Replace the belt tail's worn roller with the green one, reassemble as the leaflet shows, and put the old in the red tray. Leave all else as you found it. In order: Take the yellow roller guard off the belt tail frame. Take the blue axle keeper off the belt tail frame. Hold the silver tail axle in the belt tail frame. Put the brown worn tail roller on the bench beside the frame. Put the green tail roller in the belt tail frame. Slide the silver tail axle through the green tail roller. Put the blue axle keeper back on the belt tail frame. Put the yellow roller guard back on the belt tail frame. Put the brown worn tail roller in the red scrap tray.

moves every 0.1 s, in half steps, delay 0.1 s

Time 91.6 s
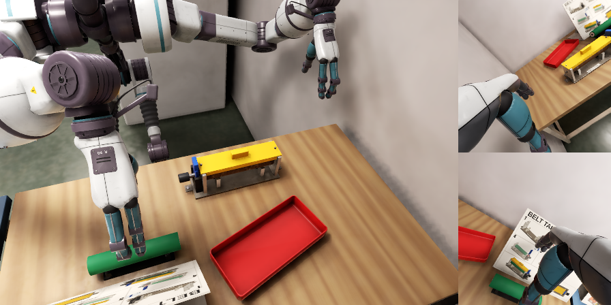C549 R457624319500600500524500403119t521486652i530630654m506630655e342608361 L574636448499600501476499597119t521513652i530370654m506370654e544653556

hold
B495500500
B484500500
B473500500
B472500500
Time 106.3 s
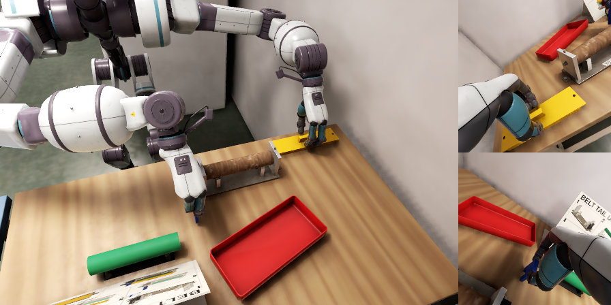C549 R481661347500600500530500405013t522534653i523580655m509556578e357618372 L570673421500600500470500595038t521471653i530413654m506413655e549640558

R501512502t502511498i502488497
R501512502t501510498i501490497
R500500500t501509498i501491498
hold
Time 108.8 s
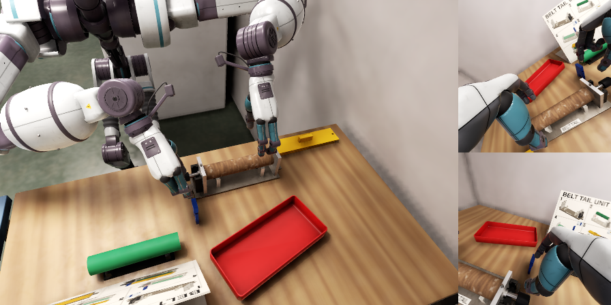C549 R474653359536593511530499405036t521519653i521597655m509554592e334631372 L522646391500600500470500595088t521497653i530388655m506388655e558594523

R471524545512500465500e423574526 L455546471
R479518535510500473500 L479550487
R486512524508498482500 L493538495
R493508516506498490500 L500524500
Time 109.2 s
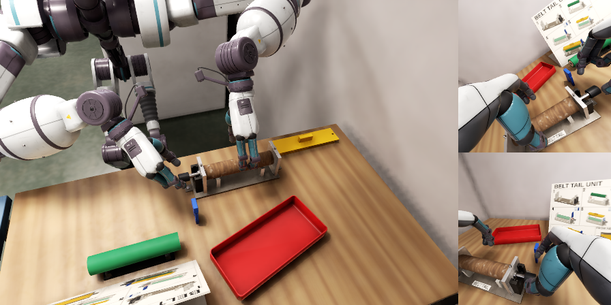C549 R469656369557580517530499405036t521519653i521597655m509554593e318645377 L511654384500600501470500595088t521497654i530388655m506388655e557587512

R497504506503500494500 L500512500
R498500501
hold
hold
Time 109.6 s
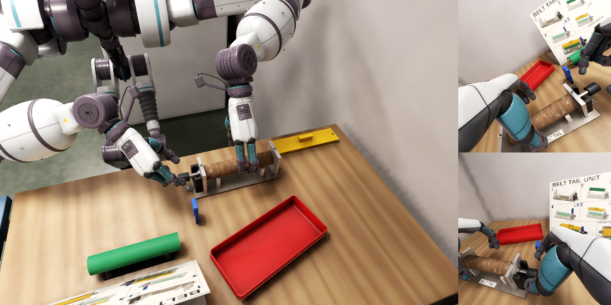C549 R468657371561576520530500405036t521519653i521597655m509554593e315649378 L511657384500600500470500595088t521497654i530388655m506388655e557588512

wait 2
R497508499t500504500i500495500
R497518499t500507500i501492500
R500532500t500510500i501489500
R505538501t500511500i501489500
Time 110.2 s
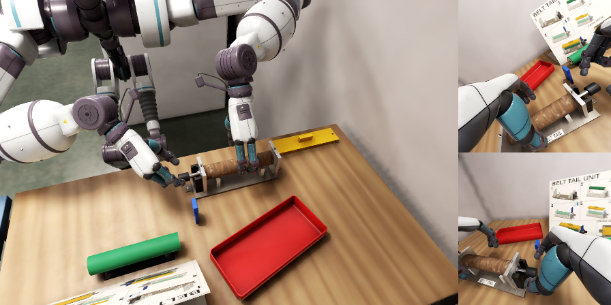C549 R468659371561576520530500405031t521522653i522593655m509554593e315650379 L511657384500600500470500595088t521497654i530388655m506388655e557588512

R509534504t500510500i501489500e505514504
R512522505t500509500i501493500
R509510504t500510500i501493500
R504504502t500499500i500497499
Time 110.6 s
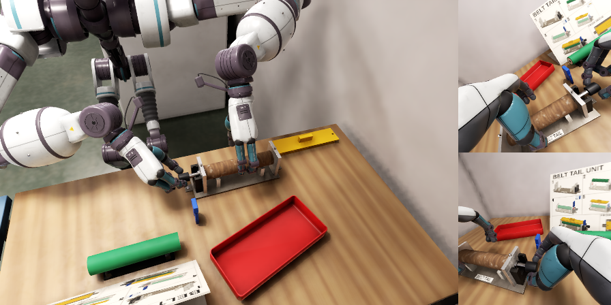C549 R469666371561576520530500405012t521534653i523580655m509554593e315654380 L511657384500600500470500595088t521497654i530388655m506388655e557588512

Rt501505498i502489497m500500498
Rt501513495i503482494m500499496
Rt502518494i504479493
Rm500500496
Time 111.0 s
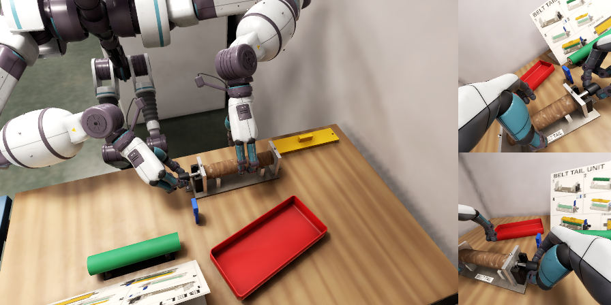C549 R470666371561576520530500405009t522536653i524577655m509554591e316654380 L511657384500600500470500595088t521497654i530388655m506388655e557588512

Rt501518495i503479493m500500496
Rm500500496
Rm500500496
hold
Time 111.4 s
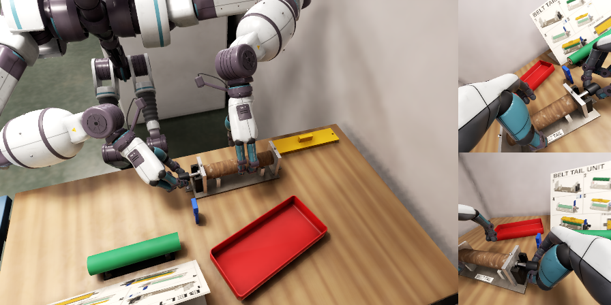C549 R470666371561576520530500405008t522537652i523577655m509554586e316654380 L511657384500600500470500595088t521497654i530388655m506388655e557588512

Rt502518495m500500496
hold
R498500501m500501497 L500502500m500502500
R489500497 L498508501t500496500i499503500m500505500
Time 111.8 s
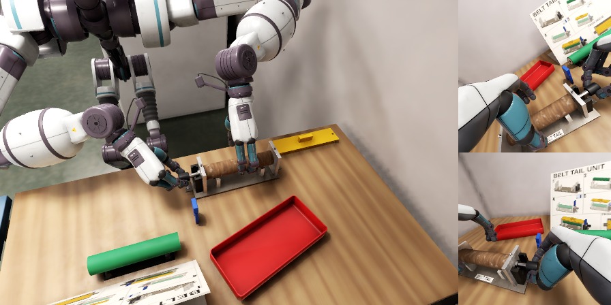C549 R470666371561576520530500405008t522537652i523577655m509554581e316654380 L511657384500600500470500595088t521497654i530388655m506388655e557588512

R475500494 L498516501t500492500i499506500m500508500
R452498486 L498530501t500490500i500509500m500510500
R432498479e431488513 L497540499t500490500i500510500m500511500
R412500472e410482520 L497536499t500490500i500510500m500511500
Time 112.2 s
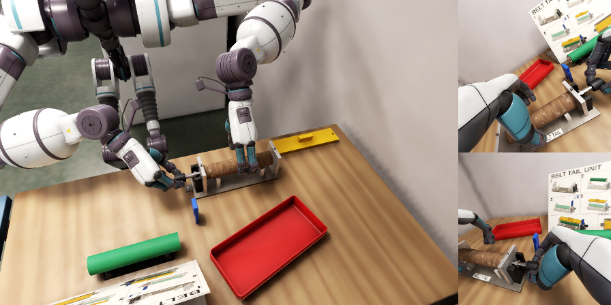C549 R466666370561576520531500405008t522537652i523577655m509555580e311654381 L511661384500600500470500595074t521490654i530394655m506396655e557588511

R399500469e397480530 L497526499t500491500i500510500m500511500
R392500466e389478537 L498514501t500491500i500510500m500511500
R389500465e392476542 Lt500491500i500510500m500511500
R391500464e396474544 Lt500490500i500511500m500501500
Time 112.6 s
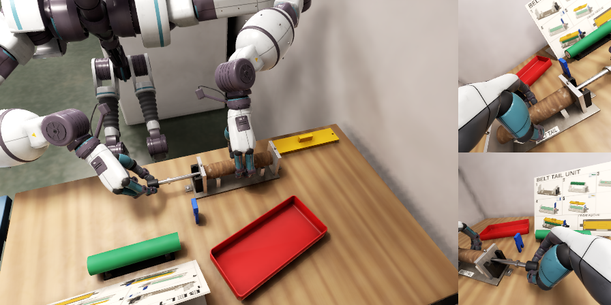C549 R446666364562576519530500405009t522537653i523577655m509555580e291650386 L511667384500600500470500595049t521478654i530407655m506410655e558590510

R392500466e401472549 Lt500490500i500504500m500500499
R396500468e411472550 Lt501498499i500505498m500504498
R403500469e420470549 Lt501491497i500510497m500509498
R425500474 Lt502483495i500516496m500511497
